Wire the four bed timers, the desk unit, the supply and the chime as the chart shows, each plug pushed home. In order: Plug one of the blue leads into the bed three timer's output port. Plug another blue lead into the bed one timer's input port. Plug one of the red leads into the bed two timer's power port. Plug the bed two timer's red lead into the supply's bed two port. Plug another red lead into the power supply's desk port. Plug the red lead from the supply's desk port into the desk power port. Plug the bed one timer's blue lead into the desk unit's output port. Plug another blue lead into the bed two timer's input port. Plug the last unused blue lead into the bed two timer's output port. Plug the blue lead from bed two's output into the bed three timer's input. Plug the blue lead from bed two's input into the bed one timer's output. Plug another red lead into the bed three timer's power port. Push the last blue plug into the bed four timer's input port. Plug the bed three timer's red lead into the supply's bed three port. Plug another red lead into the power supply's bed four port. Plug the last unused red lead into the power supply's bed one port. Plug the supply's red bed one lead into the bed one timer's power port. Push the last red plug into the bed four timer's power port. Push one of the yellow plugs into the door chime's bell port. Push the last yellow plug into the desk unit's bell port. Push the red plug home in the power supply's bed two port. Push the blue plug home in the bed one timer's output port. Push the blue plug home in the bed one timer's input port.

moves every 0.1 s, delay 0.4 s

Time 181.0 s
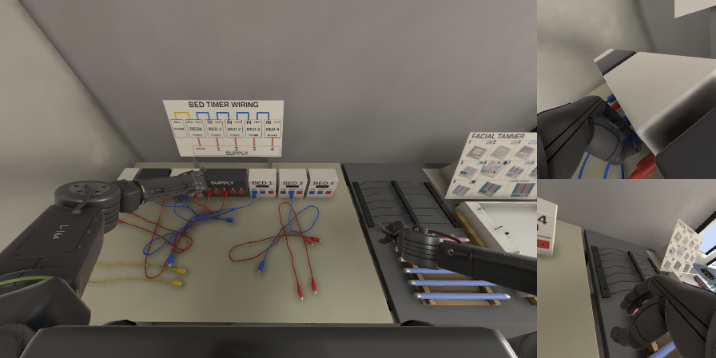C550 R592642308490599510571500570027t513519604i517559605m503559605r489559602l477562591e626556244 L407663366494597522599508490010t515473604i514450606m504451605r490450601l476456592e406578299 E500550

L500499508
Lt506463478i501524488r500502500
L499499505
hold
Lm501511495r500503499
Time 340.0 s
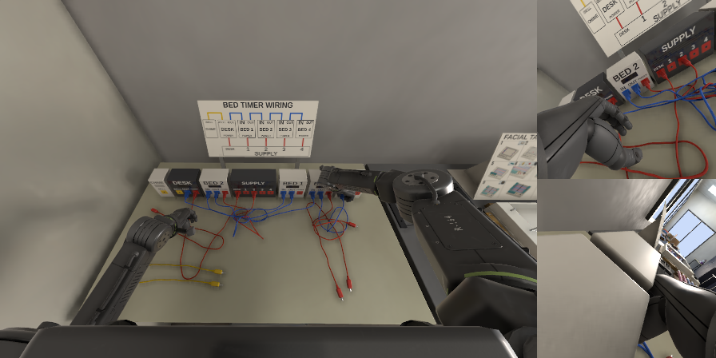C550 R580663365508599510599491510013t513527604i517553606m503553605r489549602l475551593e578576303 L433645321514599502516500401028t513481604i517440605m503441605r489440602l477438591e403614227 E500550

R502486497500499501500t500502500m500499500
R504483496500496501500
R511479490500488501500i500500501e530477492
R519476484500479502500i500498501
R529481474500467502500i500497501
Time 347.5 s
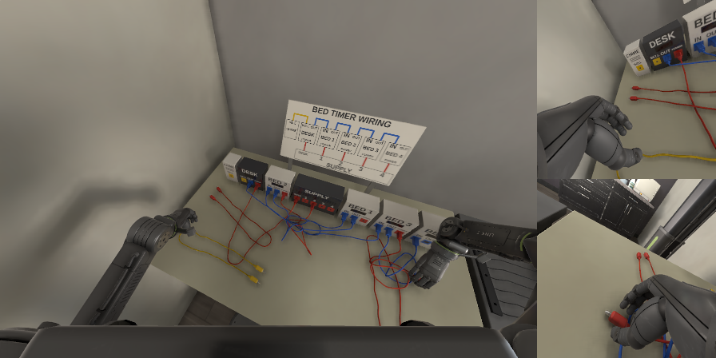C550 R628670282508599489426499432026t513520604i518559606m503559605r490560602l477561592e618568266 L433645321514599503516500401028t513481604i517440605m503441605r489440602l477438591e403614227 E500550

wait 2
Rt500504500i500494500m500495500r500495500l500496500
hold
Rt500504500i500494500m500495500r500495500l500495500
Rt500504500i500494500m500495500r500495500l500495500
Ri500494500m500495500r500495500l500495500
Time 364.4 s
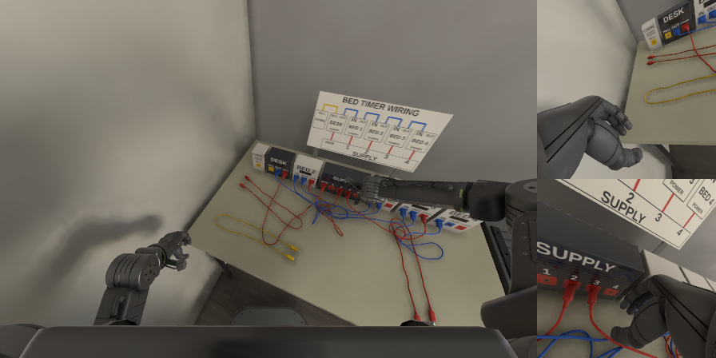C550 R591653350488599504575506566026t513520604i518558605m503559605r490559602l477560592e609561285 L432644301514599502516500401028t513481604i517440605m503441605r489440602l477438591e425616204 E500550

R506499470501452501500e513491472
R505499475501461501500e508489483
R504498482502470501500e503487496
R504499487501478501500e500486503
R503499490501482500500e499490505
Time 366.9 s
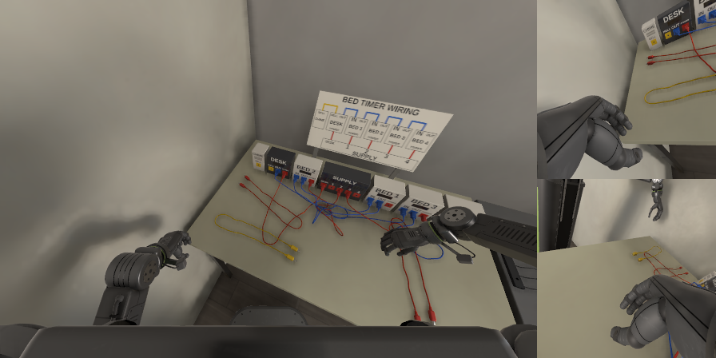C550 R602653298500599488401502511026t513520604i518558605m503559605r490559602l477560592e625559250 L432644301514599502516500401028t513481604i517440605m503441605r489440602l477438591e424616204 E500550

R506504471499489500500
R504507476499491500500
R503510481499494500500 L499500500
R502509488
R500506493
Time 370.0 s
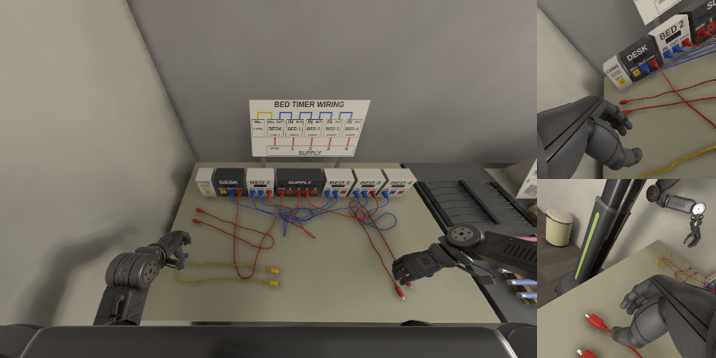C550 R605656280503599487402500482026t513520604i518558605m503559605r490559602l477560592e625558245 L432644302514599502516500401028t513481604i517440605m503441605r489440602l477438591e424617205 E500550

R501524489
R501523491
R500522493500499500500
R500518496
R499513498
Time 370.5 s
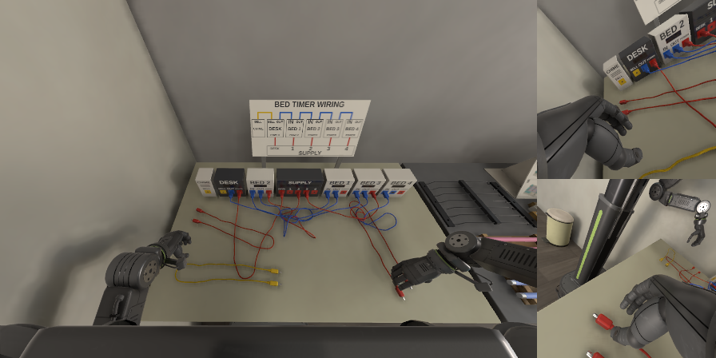C550 R606662277503599486402500482026t513520604i518558605m503559605r490559602l477560592e625560247 L432644302514599502516500401028t513481604i517440605m503441605r489440602l477438591e424617205 E500550

R499508499
hold
hold
hold
Rt500503500i500498500m500497500r500497500l500498500
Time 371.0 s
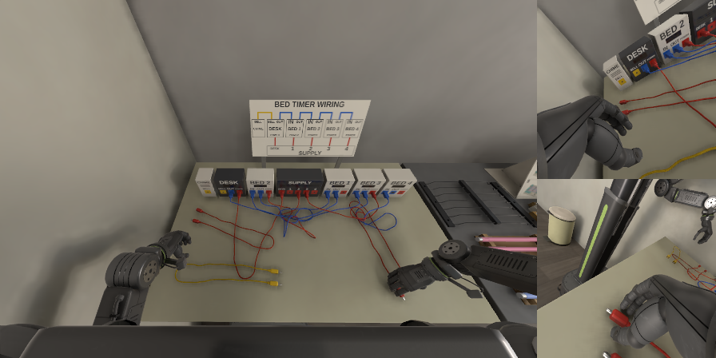C550 R606670274502599486402500481026t513520604i518558605m503559605r490559602l477560592e624564250 L432644301514599502516500401028t513481604i517440605m503441605r489440602l477438591e424616204 E500550

Rt500505500i500496500m500495500r500495500l500495500
Rt500505500r500495500
Rt500505500i500496500m500495500r500495500l500495500
Rt500504500i500496500m500495500r500495500l500494500
Rt500504500i500496500r500495500l500494500
Rt500504500i500496500m500495500r500495500l500494499
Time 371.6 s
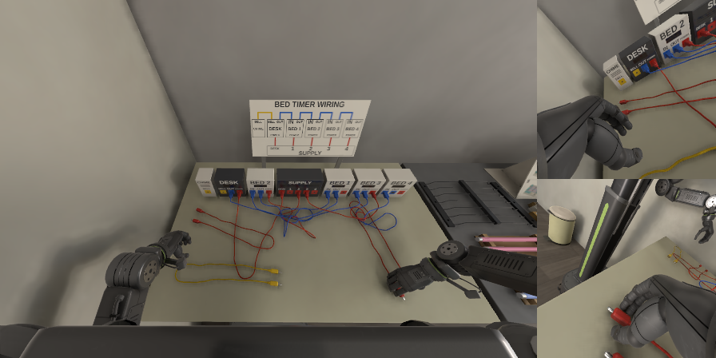C550 R606671274503599486402500481022t513522604i518557605m503557605r490557602l477559592e624565251 L432644301514599502516500401028t513481604i517440605m503441605r489440602l477438591e425616204 E500550

Rt499500500i500496500m500495500r500494500l500494499
Rt500506498i500498499m500499499r500497500l500498500
Rt502518493i499493497m500497498
Rt503529487i499488495m501495497
Rt503528486i499486494m501493497
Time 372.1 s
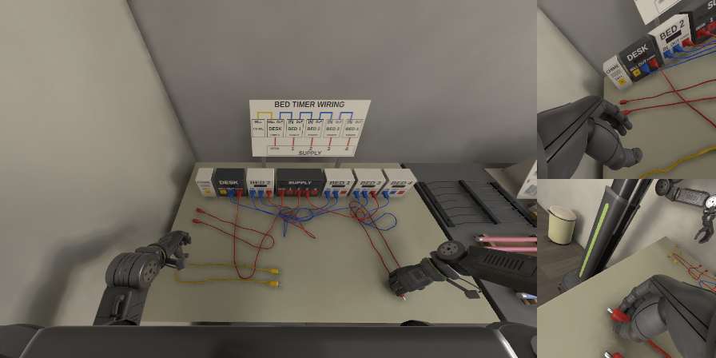C550 R606671274503599486402500481012t513527605i518552605m503551605r490549602l477550592e624565251 L432644301514599502516500401028t513481604i517440605m503441605r489440602l477438591e425617204 E500550

Rt503526488i500484494m501492497r500499499
Rr501495498
Rt502525488
Rt502527487i498484494r500496498l500499500
hold
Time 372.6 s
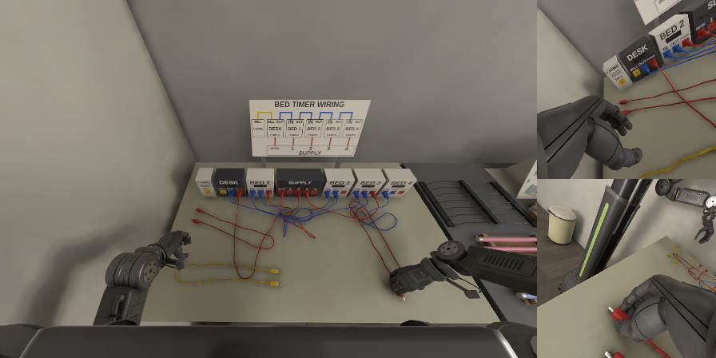C550 R606671274503599486402500481008t513530604i517552605m504551605r490547603l477548592e624565251 L432644301514599502516500401028t513481604i517440605m503441605r489440602l477438591e424616204 E500550

hold
R499498499
R499492499
R499484500
R496472505500501499500
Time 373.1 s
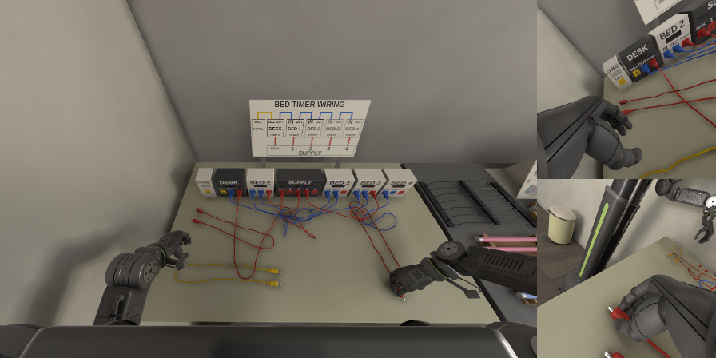C550 R606671274503599486402500481008t514530604i519551605m504551605r489546602l477547592e624565251 L432644301514599502516500401028t513481604i517440605m503441605r489440602l477438591e424616204 E500550

R491464512500502499500
R482464524501504498500
R474469535501506497500
R467480546501509496500
R464489551500511496500
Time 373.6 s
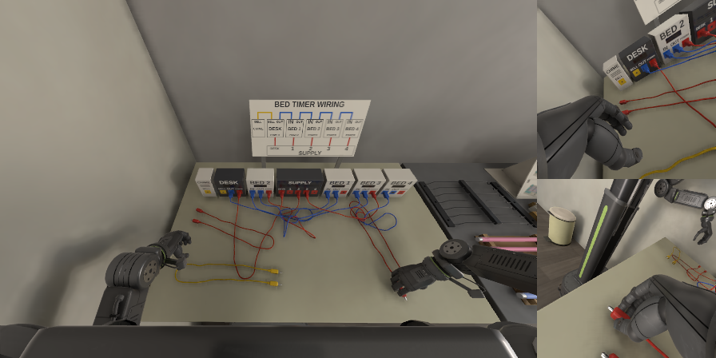C550 R606667275503599486402500481008t514530604i519551606m504551605r489546602l477547592e624562249 L432644301514599502516500401028t513481604i517440605m503441605r489440602l477438591e424616204 E500550

R462495553500514495500
R462498552501515494500e491510534
R463499551501517493500e490507534
R464499549501519492500
R465499547500521491500
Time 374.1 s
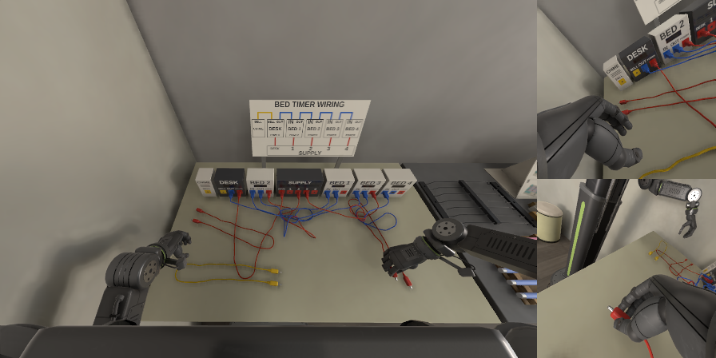C550 R597657288506599486401505490008t514530604i519552606m504551605r489546602l477547592e625560249 L432644302514599502516500401028t513481604i517440605m503441605r489440602l477438591e424617205 E500550

R466499545499523491500
R468499543499525491500
R469499541498527491500
R471499539497528491500
R472499538496530491500e479498536
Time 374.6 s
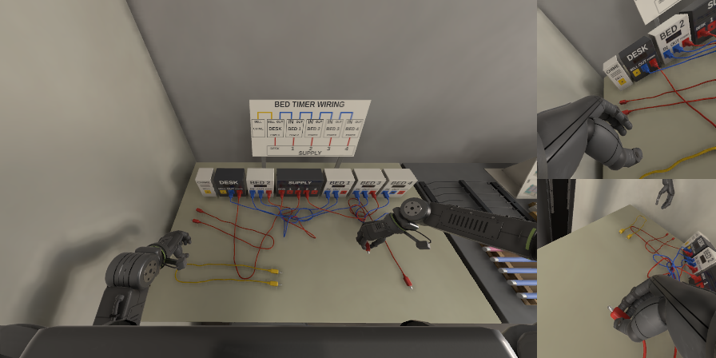C550 R583657308512598484402515513008t514530604i519552606m504551605r489546602l477547592e621563262 L432644301514599502516500401028t513481604i517440605m503441605r489440602l477438591e425616204 E500550

R473499536496532491500e477496537
R475499535495534491500
R477499533495536492500
R479499531494537494500
R480499528495539495500
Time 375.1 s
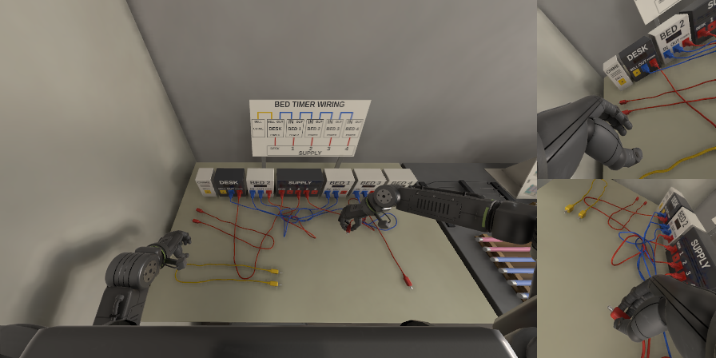C550 R572657324517595474415527545008t514530604i519552606m504551605r489546602l477547592e614565276 L432644301514599502516500401028t513481604i517440605m503441605r489440602l477438591e425616204 E500550

R481499526495541496500
R483499524497543498500
R485499521498545499500e484498516
R486499519500547500500
R487499516502548500500
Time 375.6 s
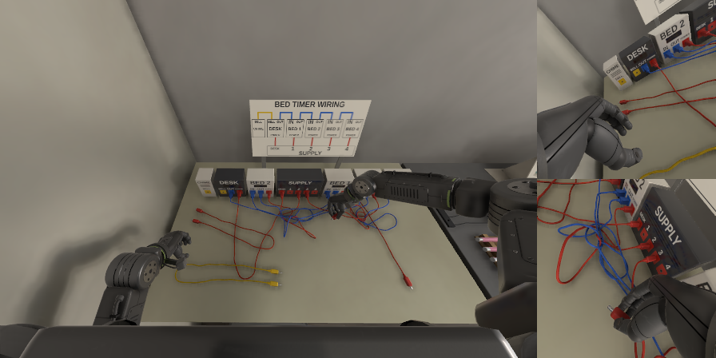C550 R563657337511591459448540576008t514530604i519552606m504551605r489546602l477547592e605564288 L432644301514599502516500401028t513481604i517440605m503441605r489440602l477438591e425616204 E500550

R489499514505550499500
R489499511508552498500
R490499508511554496500
R490499506513556493500e487509508
R490498505515558489500e478513513
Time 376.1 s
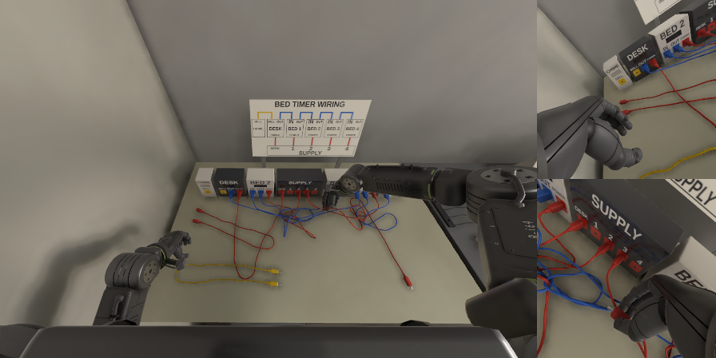C550 R557656346486589457501543590008t514530604i519552606m504551605r489546602l477547592e600563294 L432644301514599502516500401028t513481604i517440605m503441605r489440602l477438591e425616204 E500550

R490499503516559486500e467516519
R490504502514558482500e454518524
R491510500512554480500e441516528
R493513499508544482500e440512526
R495514498505533486500e447507520
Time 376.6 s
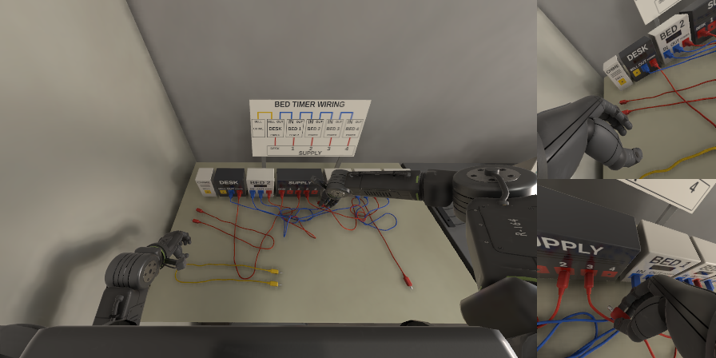C550 R552657350471595486564530571008t514530604i519552606m504551605r489546602l477547592e596566297 L432644301514599502516500401028t513481604i517440605m503441605r489440602l477438591e425616204 E500550

R497510498503520491500e464504512
Re480502506
hold
hold
hold
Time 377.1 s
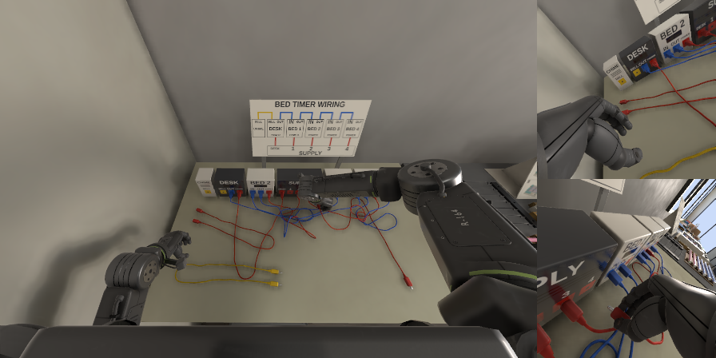C550 R550661352494599513599504516008t514530604i519552606m504551605r489546602l477547592e577571306 L432644301514599502516500401028t513481604i517440605m503441605r489440602l477438591e425616204 E500550

hold
hold
R501499499
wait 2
R501501505
R501502511500501501500
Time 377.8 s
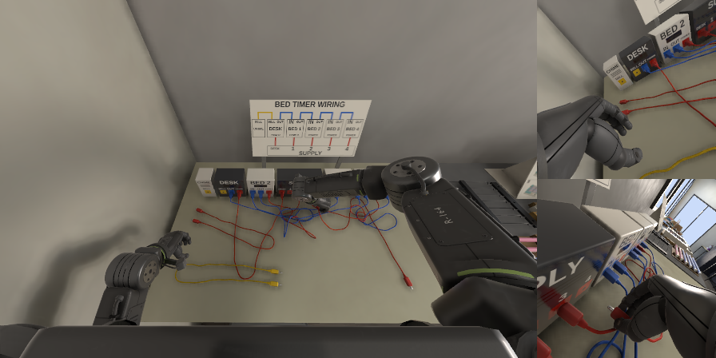C550 R550662352500599514600499507008t514530604i519552606m504551605r489546602l477547592e572572307 L432644301514599502516500401028t513481604i517440605m503441605r489440602l477438591e425616204 E500550

R500503518
R500502522
R500501522
R500500519500500500500
R500500514
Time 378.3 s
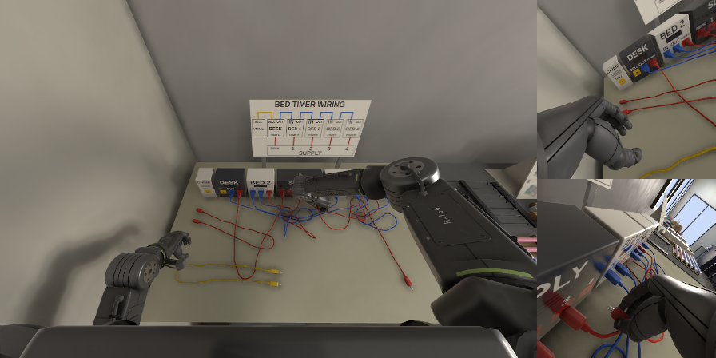C550 R550662354499599514600500507008t514530604i519552606m504551605r489546602l477547592e571572308 L432644301514599502516500401028t513481604i517440605m503441605r489440602l477438591e425616204 E500550

R500500510
R501500507
R500499506
R500499504
hold
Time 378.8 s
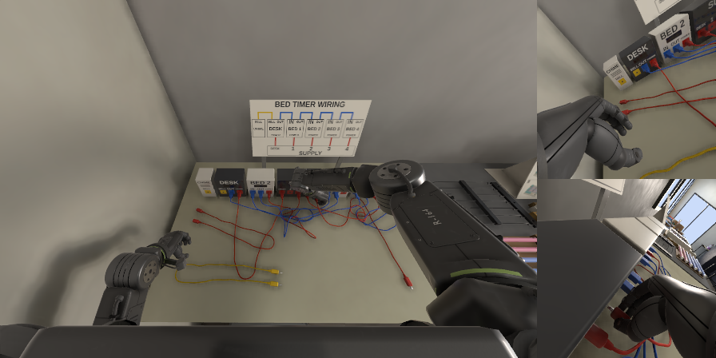C550 R551663361499599513600500506008t514530604i519552606m504551605r489546602l477547592e567575308 L432644301514599502516500401028t513481604i517440605m503441605r489440602l477438591e425616204 E500550

hold
hold
hold
R501500503t504532483i498481492m500489496l500499500
R501499505t505535479i498479490m500488495r501496498
